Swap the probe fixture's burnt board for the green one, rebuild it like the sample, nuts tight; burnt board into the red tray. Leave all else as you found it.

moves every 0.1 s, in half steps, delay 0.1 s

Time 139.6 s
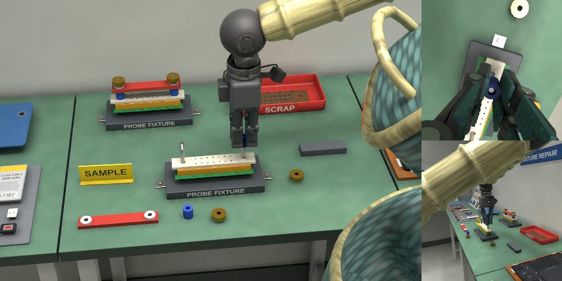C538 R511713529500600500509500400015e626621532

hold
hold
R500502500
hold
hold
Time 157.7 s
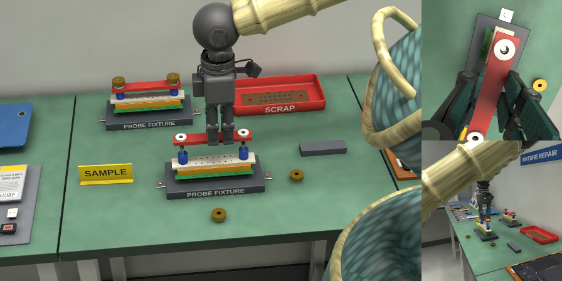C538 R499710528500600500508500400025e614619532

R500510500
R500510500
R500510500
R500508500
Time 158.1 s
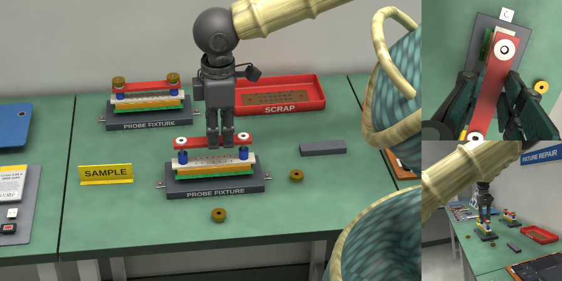C538 R499712528500600500508500400025e614619532

R498504498
R498504498
R500504498
R500504500
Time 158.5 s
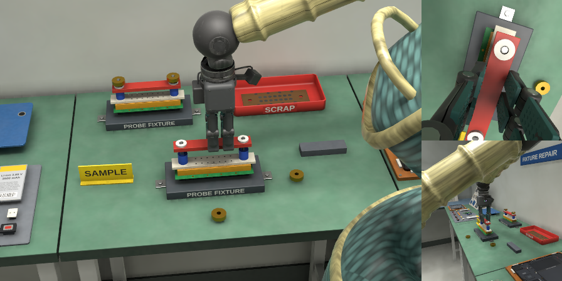C538 R499714528500600500508500400025e613620532

R500502500
hold
hold
R500504500
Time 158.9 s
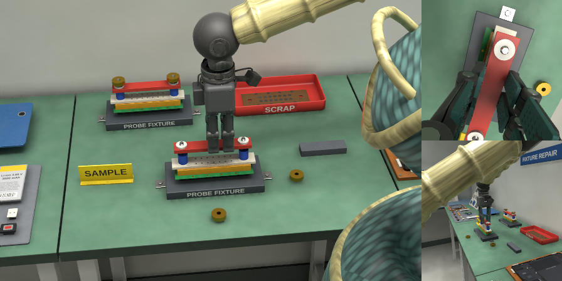C538 R499714528500600500508500400025e613620532

R502510500
R502510498
R500508498
hold
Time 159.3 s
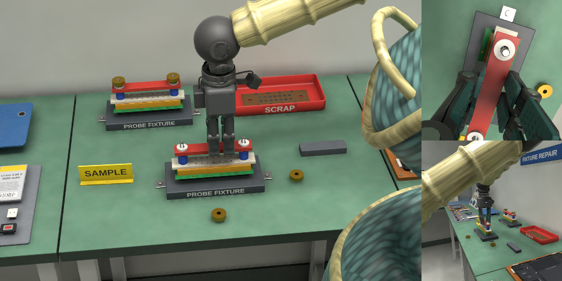C538 R500716528500600500508500400025e613620533

R500504500500500500510
Re503506505
hold
hold
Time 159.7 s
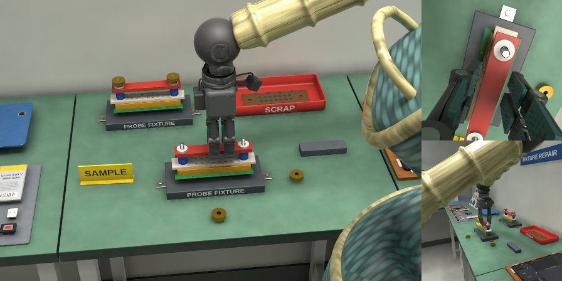C538 R500717528500600500508500400036e613621533

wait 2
R500490500
R500480500
R498464500
R502454498500498500500
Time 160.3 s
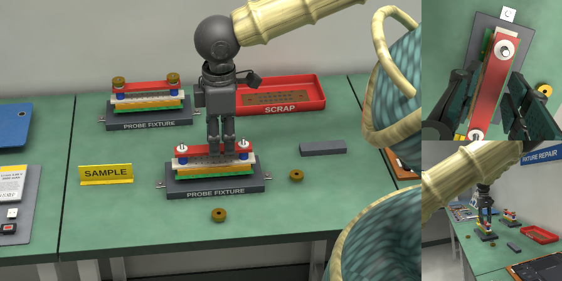C538 R500715528500600500508500400036e614620533

R519454498500490500500e530492492
R539462500500482500503e552502496
R567482499500478500500e576514499
R592500500500474500500e596524499
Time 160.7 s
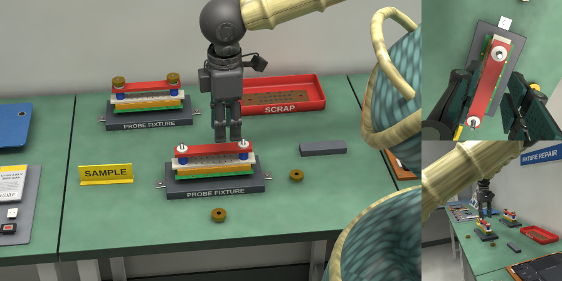C538 R506705528500600500517500401039e625619531

R604512498500472500500e607532497
R603522496500472500500e605540495
R586550497500472498500e584548500
R566576499500470498503e558552507
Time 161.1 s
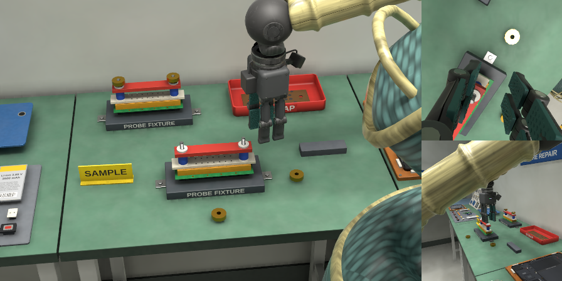C538 R527709528499600500537501407039e647628530

R547586499498472498500e536550511
R537584499498476498500e524548513
R525560499500484500500
R515538499500490500500
